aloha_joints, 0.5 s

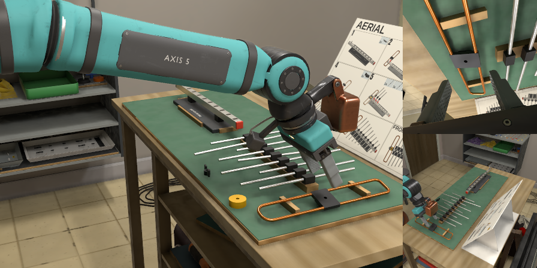R joints 0 0 106 0 46 3, 751 -1 79, 47 0 -88, 4 100 2, 58. Base. Camera 169 -748 502, 39 85 -35, 91 -42 -3
[0.000, -0.005, 1.853, -0.006, 0.800, 0.048, 0.53, 0.000, 0.000, 0.000]

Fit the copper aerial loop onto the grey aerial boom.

[0.083, 0.016, 1.907, 0.340, 0.747, -0.180, 0.53, 0.000, 0.000, 0.000]
